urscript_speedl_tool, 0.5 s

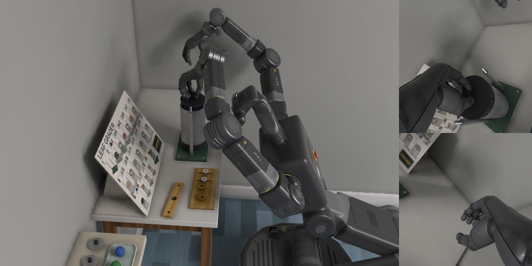R -23 889 1777, 0 100 0, -98 0 -22, 27, tips 15 26 124, 21 68 126, 4 68 125, -12 68 121, -28 70 109. L -27 871 1457, 0 100 0, 77 0 -63, 10, tips 15 -34 124, 22 -60 125, 4 -58 125, -12 -53 122, -28 -56 109. Base. Camera 1132, 0 59 81, 100 0 0

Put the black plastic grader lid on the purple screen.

speedl(in_tool([0.000, 0.000, 0.000, 0.00, 0.00, 0.00]), a=5) # right
rq_move(181) # right
set_thumb([0.000, 0.000, 0.000]) # right
set_index([0.000, 0.000, 0.000]) # right
set_middle([0.000, 0.000, 0.000]) # right
set_ring([0.000, 0.000, 0.000]) # right
set_little([0.000, 0.000, 0.000]) # right
speedl(in_tool([-0.001, -0.004, 0.032, -0.04, 0.02, 0.00]), a=5) # left
rq_move(255) # left
set_thumb([0.000, 0.000, 0.000]) # left
set_index([0.000, 0.000, 0.000]) # left
set_middle([0.000, 0.000, 0.000]) # left
set_ring([0.000, 0.000, 0.000]) # left
set_little([0.000, 0.000, 0.000]) # left
set_base([0.000, 0.000, 0.000])
